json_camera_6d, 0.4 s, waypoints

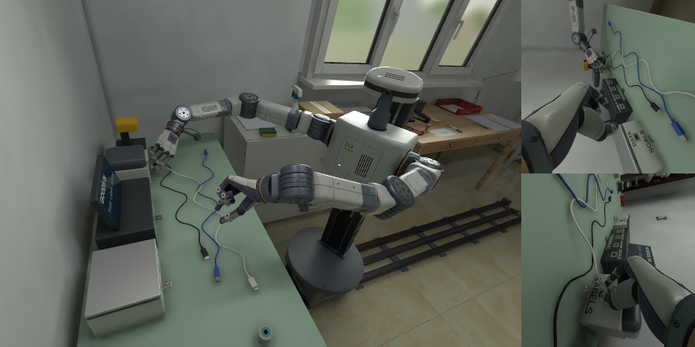R -398 -29 971, -67 73 11, 39 48 -79, 4, tips 18 33 125, 16 59 126, 7 45 63, -10 43 56, -22 42 51. L -99 99 649, -73 66 15, 37 58 -72, 17, tips 15 -25 124, 15 -69 125, 6 -44 74, -10 -40 66, -22 -39 59. Base. Camera 638, 11 -81 -58
{"right": {"position": [-0.398, -0.029, 0.971], "rotation": [0.629, 0.487, 0.606, 0.389, 0.478, -0.787], "gripper": 0.004, "thumb": [0.018, 0.033, 0.125], "index": [0.016, 0.059, 0.126], "middle": [0.007, 0.045, 0.063], "ring": [-0.010, 0.043, 0.056], "little": [-0.022, 0.042, 0.051]}, "left": {"position": [-0.099, 0.099, 0.649], "rotation": [0.569, 0.474, 0.672, 0.373, 0.580, -0.724], "gripper": 0.017, "thumb": [0.015, -0.025, 0.124], "index": [0.015, -0.069, 0.125], "middle": [0.006, -0.044, 0.074], "ring": [-0.010, -0.040, 0.066], "little": [-0.022, -0.039, 0.059]}, "base": [0.000, 0.000, 0.000]}

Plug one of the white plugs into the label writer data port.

{"right": {"position": [-0.406, -0.027, 0.970], "rotation": [0.629, 0.489, 0.604, 0.385, 0.479, -0.789], "gripper": 0.000, "thumb": [0.016, 0.051, 0.119], "index": [0.019, 0.041, 0.119], "middle": [0.006, 0.045, 0.063], "ring": [-0.010, 0.044, 0.055], "little": [-0.022, 0.042, 0.051]}, "left": {"position": [-0.099, 0.098, 0.650], "rotation": [0.570, 0.473, 0.672, 0.372, 0.581, -0.724], "gripper": 0.017, "thumb": [0.015, -0.025, 0.124], "index": [0.015, -0.069, 0.125], "middle": [0.006, -0.044, 0.074], "ring": [-0.010, -0.041, 0.066], "little": [-0.021, -0.039, 0.060]}, "base": [0.000, 0.000, 0.000]}
